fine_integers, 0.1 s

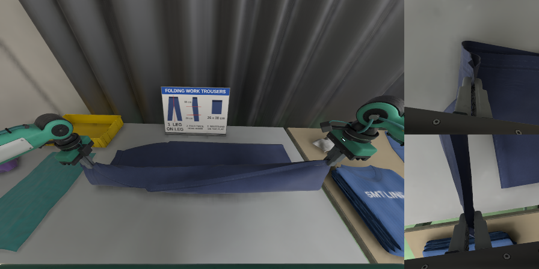R 434 -464 229, -1 0 -100, 100 -4 -1, 8. L 476 473 149, 1 0 -100, 100 -5 0, 3. Base. Head 0 42. Camera 132 0 630, 74 0 -67, 0 -100 0
43425,-46387,22919,-22662,-21695,78,826,47649,47326,14934,22718,21691,100,332,0,0,0,-12,7331

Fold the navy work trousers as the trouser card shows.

43839,-46369,22760,-22650,-21680,132,796,48046,47403,14731,22737,21713,76,235,4315,-150,0,-15,7330
